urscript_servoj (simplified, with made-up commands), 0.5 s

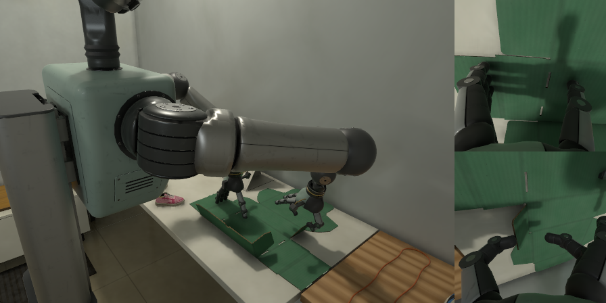R joints 82 28 -108 73 -52 8 46, 626 -125 73, 9 29 -95, -3 96 29, 44, tips 0 -31 127, 23 102 129, 0 30 131, -23 102 129. L joints 88 21 -127 81 -53 3 -118, 549 160 17, 0 0 -100, 1 -100 0, 126, tips 0 75 145, 23 -74 147, 0 -74 146, -23 -74 147. Torso joints 813. Base. Camera -160 -653 702, 59 71 -38, 78 -63 2
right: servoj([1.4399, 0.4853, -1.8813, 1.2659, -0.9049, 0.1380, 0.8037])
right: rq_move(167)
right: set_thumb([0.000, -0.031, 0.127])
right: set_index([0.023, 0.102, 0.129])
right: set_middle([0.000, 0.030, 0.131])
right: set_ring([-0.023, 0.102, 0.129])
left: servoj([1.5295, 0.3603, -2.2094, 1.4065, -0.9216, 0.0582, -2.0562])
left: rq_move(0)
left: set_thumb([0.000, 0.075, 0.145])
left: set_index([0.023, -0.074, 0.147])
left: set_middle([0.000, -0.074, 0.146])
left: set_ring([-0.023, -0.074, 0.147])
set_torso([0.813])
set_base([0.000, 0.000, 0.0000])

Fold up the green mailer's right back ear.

right: servoj([1.4315, 0.4753, -1.8791, 1.2556, -0.8963, 0.1471, 0.8002])
right: rq_move(174)
right: set_thumb([0.000, -0.028, 0.130])
left: servoj([1.5114, 0.3376, -2.2186, 1.3784, -0.9250, 0.0575, -2.0533])
left: rq_move(19)
left: set_thumb([0.000, 0.070, 0.147])
left: set_index([0.023, -0.071, 0.148])
left: set_middle([0.000, -0.070, 0.148])
left: set_ring([-0.023, -0.071, 0.148])
set_torso([0.812])
set_base([0.000, 0.000, 0.0005])
